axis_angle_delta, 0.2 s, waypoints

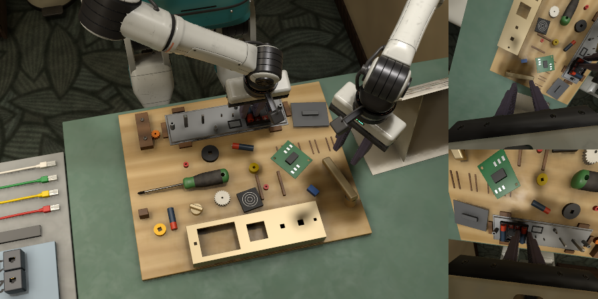R 353 77 843, -21 0 -98, 1 -100 0, 19. L 544 230 949, 0 0 -100, -83 -56 0, 34. Base. Camera 957 -140 1904, -43 12 -89, 21 98 3

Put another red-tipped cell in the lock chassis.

right position: 0.0 0.0 0.3; gripper: 2.8
left rotation: -0.06 -1.00 0.01 0.1
